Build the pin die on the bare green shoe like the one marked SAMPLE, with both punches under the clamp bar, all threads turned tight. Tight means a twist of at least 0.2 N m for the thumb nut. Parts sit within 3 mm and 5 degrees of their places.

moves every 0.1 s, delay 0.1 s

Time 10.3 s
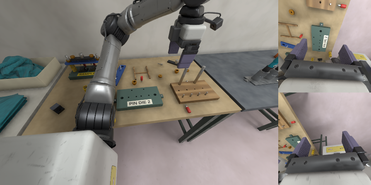C548 R571539252500600500508500400094e548510175 L537544332500600500508500400094e475532372 E585549

hold
R500499500 L500499500
R500496500e500496500 L500496500e500496500
R500491500e500491500 L500491500e500491500
R500487500e500486500 L500487500e500487500
R500484500e500483500 L500484500e500483500
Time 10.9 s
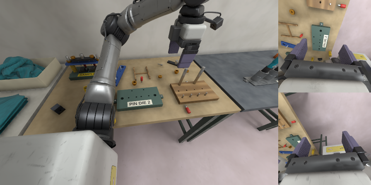C548 R571539252500600500508500400094e548510175 L537543332500600500508500400094e475531372 E585549

R500480500e500481500 L500481500e500480500
R500477500e500479501 L500477500e501478499
R500475500e499478501 L500474500e501477499
R500476500e499478501 L500476500e501478499
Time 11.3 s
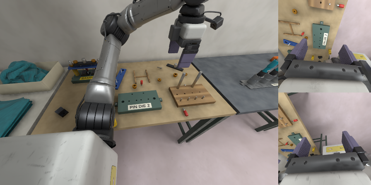C548 R571538252500600500508500400094e548510175 L537543332500600500508500400094e475531372 E585549

R500479500e500480501 L500479500e500479500
R500481500e500481500 L500481500e500480500
R500480500e500481500 L500480500e500480500
R500481500e500480500 L500480500e500480500
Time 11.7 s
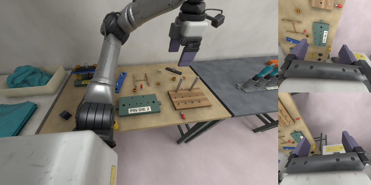C548 R571537252500600500508500400094e547509176 L537542332500600500508500400094e475531372 E585549

R500480501e500480500 L500480500e500480500
R500480500e500480500 L500481500e500480500
R500481500e500480500 L500481500e500481500
R500482500e500481500 L500482500e500481500
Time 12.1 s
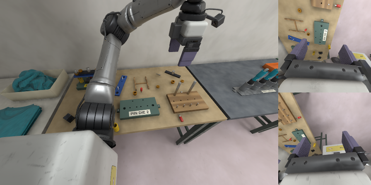C548 R571537252500600500508500400094e547509176 L537542332500600500508500400094e475530372 E585549

R500482500e501481500 L500481500e500481500
R500480500e500480500 L500479500e500480500
R500479500e500480500 L500480500e500480500
R500480500e500480500 L500481500e500481500
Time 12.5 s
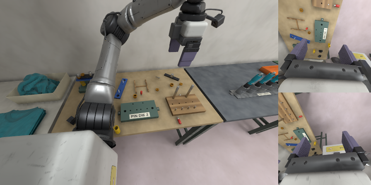C548 R571538252500600500508500400094e547509176 L537542332500600500508500400094e475530372 E585549

R500480500e500480500 L500480500e500480500
R500480500e500480500 L500480500e500480500
R500480500e500480500 L500480500e500480500
R500481500e500480500 L500481500e500481500
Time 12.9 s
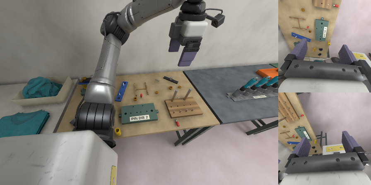C548 R571537252500600500508500400094e547509176 L537542332500600500508500400094e475530372 E585549

R500481500e500481500 L500481500e500481500
R500481500e500481500 L500480500e500481500
R500481500e500481500 L500480500e500480500
R500481500e500481500 L500481500e500481500
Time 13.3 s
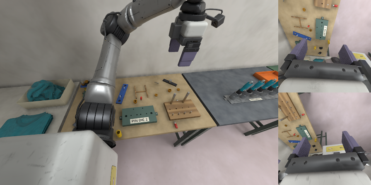C548 R571537252500600500508500400094e547509176 L537542332500600500508500400094e475530372 E585549

R500481500e500481500 L500482500e500481500
R500481500e501481500 L500482500e500481500
R500481500e500480500 L500480500e500480500
R500481500e500480500 L500480500e500481500
